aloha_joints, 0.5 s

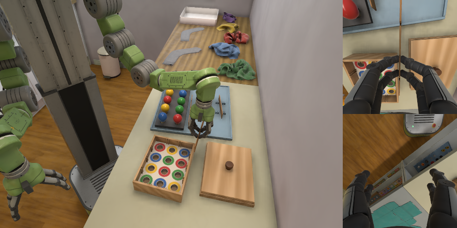R joints 14 -21 71 62 119 149 15, 459 -293 148, 0 0 -100, 0 100 0, 126, tips 18 -74 147, 18 74 147, -18 74 147, -18 -74 147. L joints 12 20 24 68 123 146 -38, 574 293 128, 2 -3 -100, 85 52 0, 0, tips 18 5 145, 18 -6 146, -18 -6 146, -18 6 146. Torso joints 803. Base. Camera 958 -187 784, -56 48 -67, 64 77 0
[0.206, 0.351, 0.423, 1.192, 2.155, 2.545, -0.665, 0.00, 0.018, 0.005, 0.145, 0.018, -0.006, 0.146, -0.018, -0.006, 0.146, -0.018, 0.006, 0.146, 0.249, -0.360, 1.247, 1.085, 2.082, 2.595, 0.262, 1.00, 0.018, -0.074, 0.147, 0.018, 0.074, 0.147, -0.018, 0.074, 0.147, -0.018, -0.074, 0.147, 0.803, 0.000, 0.000, 0.000]

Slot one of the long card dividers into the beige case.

[-0.036, 0.399, 0.345, 1.219, 2.218, 2.497, -0.345, 0.00, 0.018, -0.025, 0.124, 0.018, 0.037, 0.111, -0.018, 0.037, 0.111, -0.018, -0.037, 0.111, 0.249, -0.360, 1.247, 1.085, 2.083, 2.595, 0.262, 1.00, 0.018, -0.074, 0.147, 0.018, 0.074, 0.147, -0.018, 0.074, 0.147, -0.018, -0.074, 0.147, 0.803, 0.000, 0.000, 0.000]
